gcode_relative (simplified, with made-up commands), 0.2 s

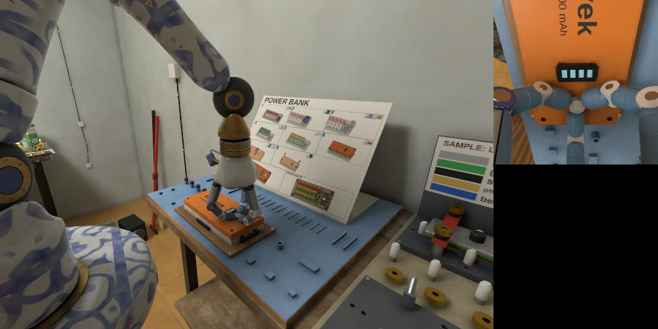R 407 42 902, 1 0 -100, 94 -34 1, 12, tips 0 -13 132, 13 7 132, -12 7 132. Base. Camera 197 -349 1184, 48 81 -33, 86 -51 -1

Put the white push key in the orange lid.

G91 G1 X0.0 Y0.1 Z1.7 A0.0 B0.0 C0.0 S0.0
